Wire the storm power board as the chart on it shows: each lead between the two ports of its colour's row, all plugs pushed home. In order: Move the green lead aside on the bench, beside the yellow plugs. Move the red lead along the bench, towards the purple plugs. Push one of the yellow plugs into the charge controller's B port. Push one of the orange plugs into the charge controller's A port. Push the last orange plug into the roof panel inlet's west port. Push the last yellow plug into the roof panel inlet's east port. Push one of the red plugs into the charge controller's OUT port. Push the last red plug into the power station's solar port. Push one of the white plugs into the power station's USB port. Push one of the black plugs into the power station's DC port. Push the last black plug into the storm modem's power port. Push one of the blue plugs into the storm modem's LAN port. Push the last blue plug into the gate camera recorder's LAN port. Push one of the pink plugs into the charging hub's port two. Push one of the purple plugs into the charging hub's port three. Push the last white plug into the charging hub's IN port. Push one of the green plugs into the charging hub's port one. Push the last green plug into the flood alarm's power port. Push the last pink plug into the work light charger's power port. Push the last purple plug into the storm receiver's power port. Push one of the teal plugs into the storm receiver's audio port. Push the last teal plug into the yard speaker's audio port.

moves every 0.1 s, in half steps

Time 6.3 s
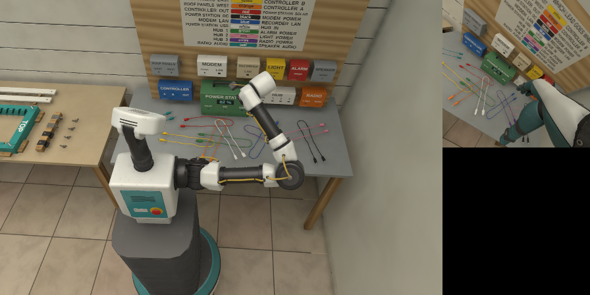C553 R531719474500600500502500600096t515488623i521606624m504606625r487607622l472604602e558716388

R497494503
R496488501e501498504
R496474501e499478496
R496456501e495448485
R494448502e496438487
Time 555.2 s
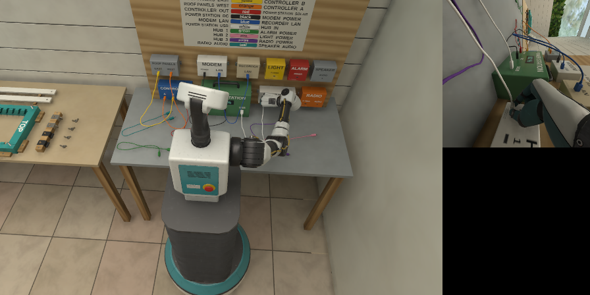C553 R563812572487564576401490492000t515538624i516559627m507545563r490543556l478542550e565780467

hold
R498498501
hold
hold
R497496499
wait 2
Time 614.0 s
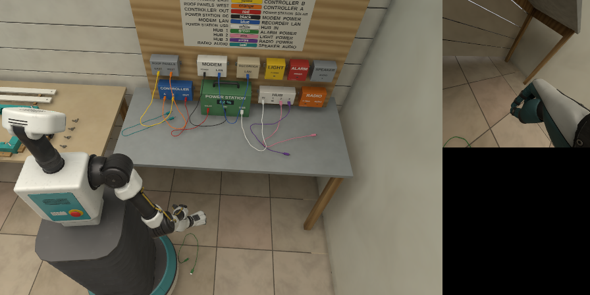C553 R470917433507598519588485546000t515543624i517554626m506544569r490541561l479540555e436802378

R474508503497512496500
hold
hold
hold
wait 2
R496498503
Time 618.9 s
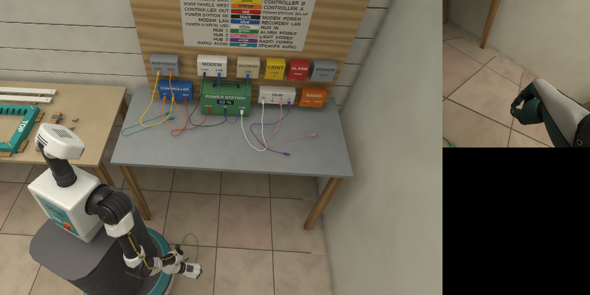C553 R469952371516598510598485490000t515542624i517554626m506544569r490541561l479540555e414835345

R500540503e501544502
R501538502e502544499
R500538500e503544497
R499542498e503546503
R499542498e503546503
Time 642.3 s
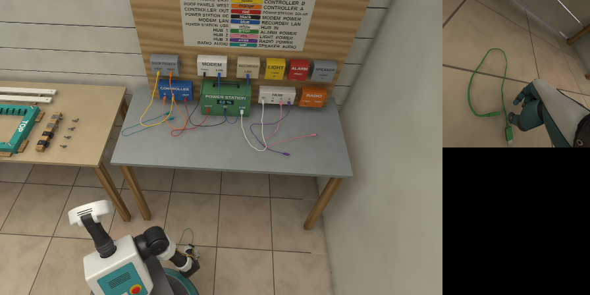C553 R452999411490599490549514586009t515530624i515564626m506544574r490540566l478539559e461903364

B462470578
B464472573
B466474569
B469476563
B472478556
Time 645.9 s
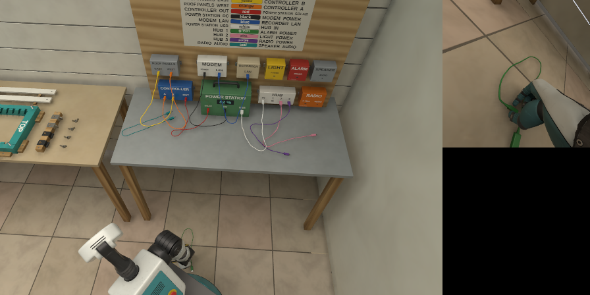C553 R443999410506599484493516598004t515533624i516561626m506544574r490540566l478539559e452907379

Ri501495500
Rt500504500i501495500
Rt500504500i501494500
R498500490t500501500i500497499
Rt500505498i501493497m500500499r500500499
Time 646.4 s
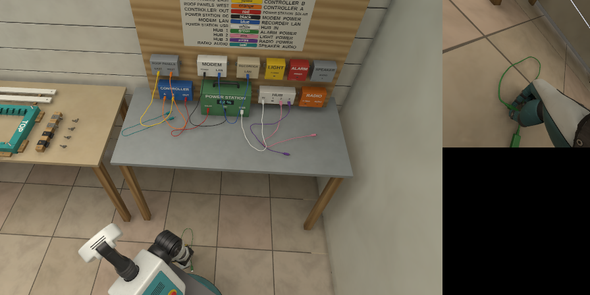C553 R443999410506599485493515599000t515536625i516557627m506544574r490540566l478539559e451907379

Rt501510496i502489495m500500497r500500497l501500497
Rt501512496i502485495
Ri502486495m500500497r500500497
Rm500500497r500500497l501500498
Rm500500497l500500498
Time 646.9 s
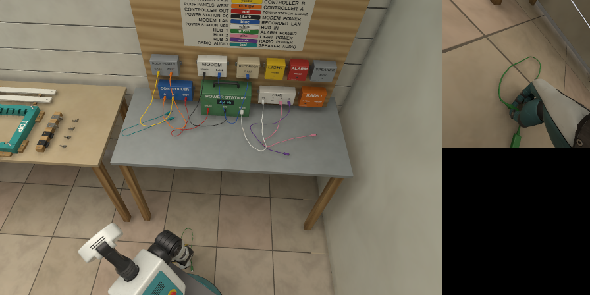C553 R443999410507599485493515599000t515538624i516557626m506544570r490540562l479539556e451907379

Rm500500497r500500497l500500498
Rm500500497r500500497l500500498
hold
Rm500500497r500501498l500501498
R500498492
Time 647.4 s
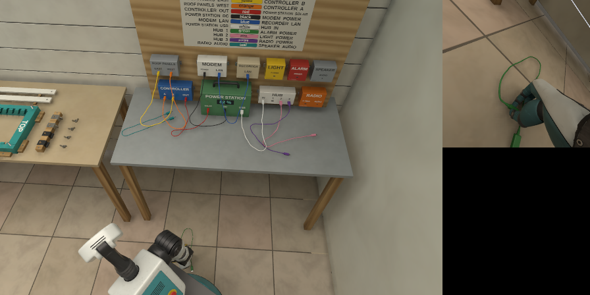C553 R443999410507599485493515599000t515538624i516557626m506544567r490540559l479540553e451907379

R500496494t502512496i503485495m500500497r500501498
R500494494m500501498r500501499l500501499
R500490497m500501498
R500488503i502486494r499501499l500501499
R503486508
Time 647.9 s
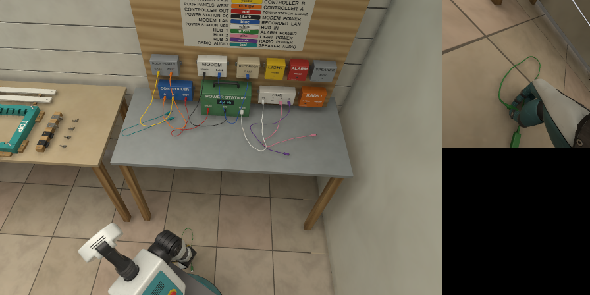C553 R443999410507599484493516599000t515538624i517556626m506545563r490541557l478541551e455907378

R500484511500500503500
R502478513500502506500r500502499
R500474517502502510500
R503472517503500511500
R502478516503500508500
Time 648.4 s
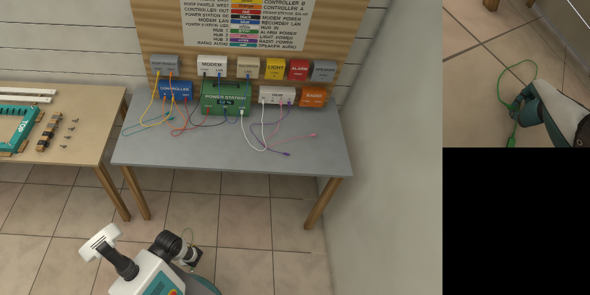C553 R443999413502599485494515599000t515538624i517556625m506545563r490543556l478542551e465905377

R501486507
R499494501500500503500
hold
hold
hold
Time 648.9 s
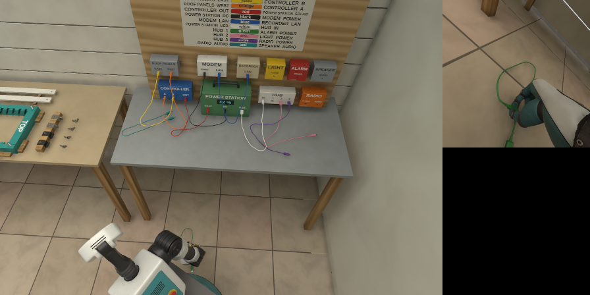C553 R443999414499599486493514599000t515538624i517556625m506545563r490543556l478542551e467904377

R514490508504502499500
R530482518508504497500
R546472528513506496500
R548464533516508496500
R551456536517508497500
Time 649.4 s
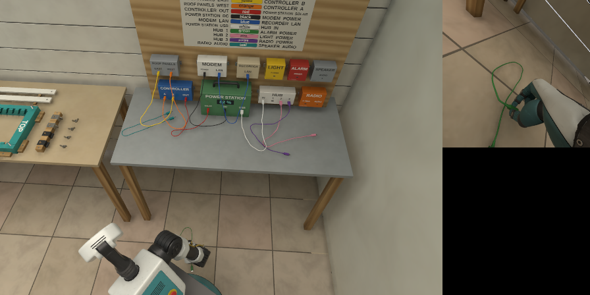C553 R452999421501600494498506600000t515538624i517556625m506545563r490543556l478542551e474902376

R551452539520508497500
R550446541521508498500
R541444541521506501500
R539438541523506503500
R533436538524504504500
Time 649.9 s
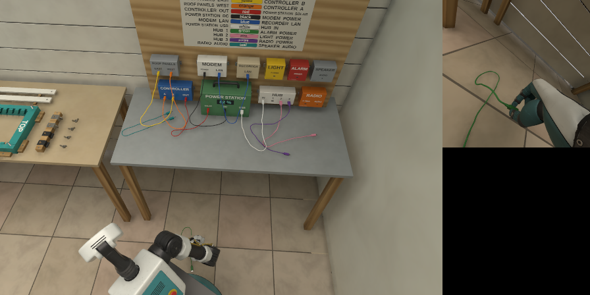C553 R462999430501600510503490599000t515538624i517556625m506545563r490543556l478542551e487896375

R526436534523504505500t503513496
R517440528521502507500
R512448523518502507500
R507458515514502506500
R504474510
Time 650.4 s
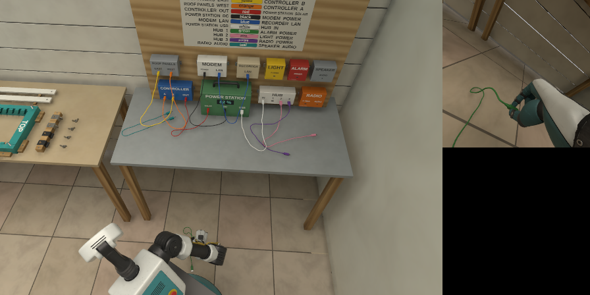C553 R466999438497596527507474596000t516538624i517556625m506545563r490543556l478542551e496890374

R501488504
hold
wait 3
R499496499
hold
hold
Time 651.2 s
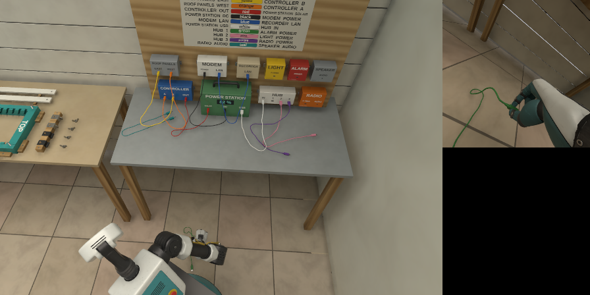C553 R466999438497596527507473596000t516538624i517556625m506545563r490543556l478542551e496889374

hold
R500494500
R497488500501500501500e497494500
R496480501e496488499
R496472501e494480497
R499466501e494472497
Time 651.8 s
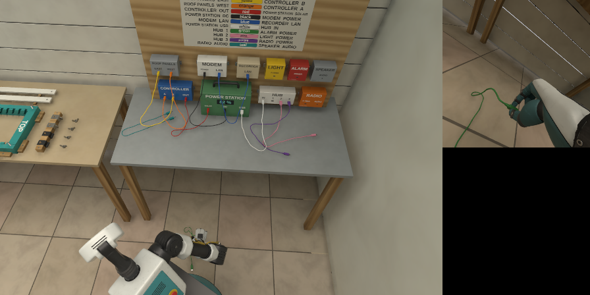C553 R465995439496596528507473596000t516538624i517556625m506545563r490543556l478542551e496887374

R499458501e496464496
R499450501501500501500e497458494
R500446500e501454496
R500442500e506450497
R500446500e500454497
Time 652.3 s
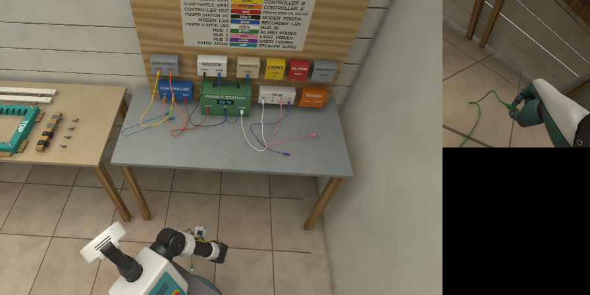C553 R465983439495596528507472596000t516538624i517556625m506545563r490543556l478542551e497876372

R500450500e497456497
R500452500e496458496
R500452497e496458496
R500452497e496456496
R500456497e493458496
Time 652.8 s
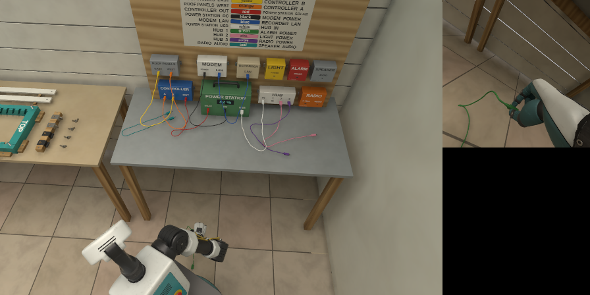C553 R465971439495596528507472596000t516538624i517556625m506545563r490543556l478542551e497865371

R501458499e491460497
R500454500e494458497
R500452500t503513495i501487495e496456499
R500450500e499456499
R501452499e499456499
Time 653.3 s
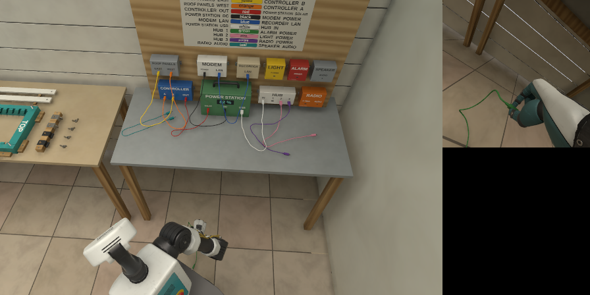C553 R465960439495596528507472596000t517538624i516557625m506545563r490543556l478542551e496854370

R501454499e497458497
R500456497e496458499
R500456497e496458499
R501454499e496458499
R500454500e494456500
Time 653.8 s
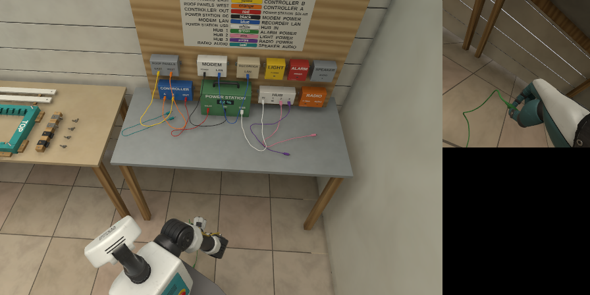C553 R465950439495596528507472596000t517538624i516557625m507545563r490543556l478542551e495843369

R501452499t500512495e497456500
R500454497e497456500
R501454499499500499500e497456500
R501454499e497456500
R500452500e499456499
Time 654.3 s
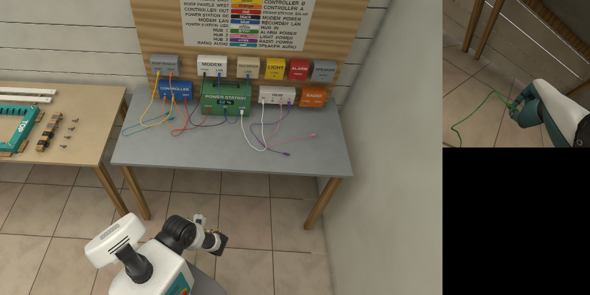C553 R465939439495596527507473596000t517538623i516556625m507545563r490543556l478542551e495832369

R501454499e496458499
R500452497e499456499
R500452497e499456499
R501454499e497456500
R501456499e494458500
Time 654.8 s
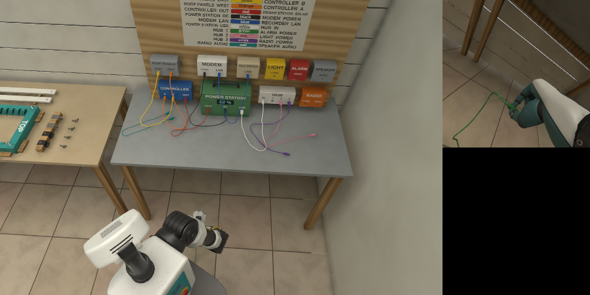C553 R466929439495596527507473596000t517538623i516556625m507545563r490543556l478542551e495821368

R500454500e494456500
R500450497e500454500
R500452497e497454500
R501454499e496456502
R500458500e490458502
